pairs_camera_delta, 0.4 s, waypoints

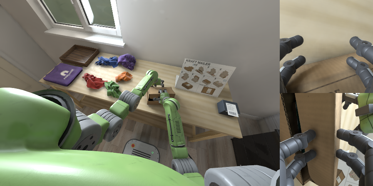R 182 16 793, -1 -24 97, 0 -97 -24, 29, tips 18 -23 146, 18 22 146, -18 23 146, -18 -25 146. L 182 -80 942, 36 22 91, 93 -4 -36, 70, tips 19 43 147, 18 -43 146, -18 -43 146, -18 43 147. Base. Head 17 57. Camera 1616, 0 -54 -84

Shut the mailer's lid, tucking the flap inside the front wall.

R: position x=+0 y=+0 z=+1 rotation rx=+0.2 ry=+0.1 rz=+0.0 grip=-16 thumb thumb_x=+0 thumb_y=+4 thumb_z=-1 index index_x=+0 index_y=-4 index_z=-1 middle middle_x=+0 middle_y=-5 middle_z=-2 ring ring_x=+0 ring_y=+7 ring_z=-1 | L: position x=+0 y=+1 z=+0 rotation rx=+0.1 ry=+0.1 rz=+0.3 grip=+1 thumb thumb_x=+0 thumb_y=+0 thumb_z=+0 index index_x=+0 index_y=-1 index_z=+0 middle middle_x=+0 middle_y=-1 middle_z=+0 ring ring_x=+0 ring_y=-2 ring_z=+0 | base forward=+0 left=+0 turn_left=+0.0
